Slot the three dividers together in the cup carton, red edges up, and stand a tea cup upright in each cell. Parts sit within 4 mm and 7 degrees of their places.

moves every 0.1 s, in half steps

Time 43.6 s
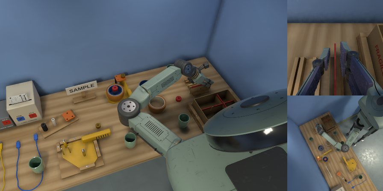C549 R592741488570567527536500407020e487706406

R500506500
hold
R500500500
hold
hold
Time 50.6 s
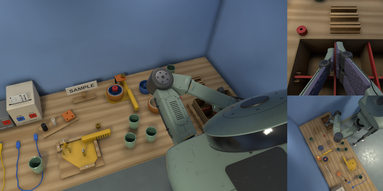C549 R587740452473566570593500536002e518677424

R500500500500500500510
R500500500500500500505
hold
hold
R500496500500500500509
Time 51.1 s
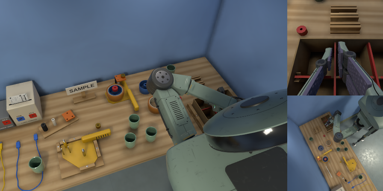C549 R588740452473566570593500536011e518677424

R500482500
R498464500
R496444499498500498500
R491434493492500497500
R475454479481500493500
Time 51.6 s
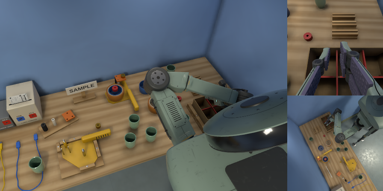C549 R586727451474570566593500536020e514672419

R461480469472500490500
R455496466470500488500
R452504462468500488500
R454506462468500488500e436510446
R455504464466500489500e442504444
